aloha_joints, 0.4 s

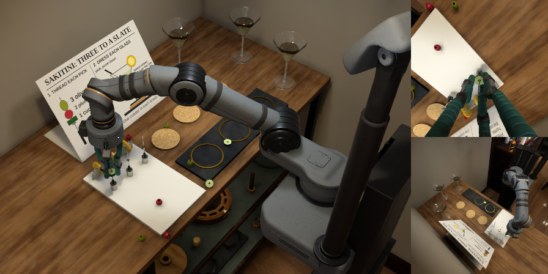R joints 1 -36 52 58 -21 82 10, 605 281 98, -2 3 -100, -1 100 3, 23. Torso joints 817. Camera -268 945 1369, 42 -54 -73, -78 -62 1
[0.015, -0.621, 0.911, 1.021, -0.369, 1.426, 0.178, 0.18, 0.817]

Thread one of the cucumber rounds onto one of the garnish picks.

[0.010, -0.616, 0.916, 1.014, -0.370, 1.430, 0.175, 0.30, 0.817]
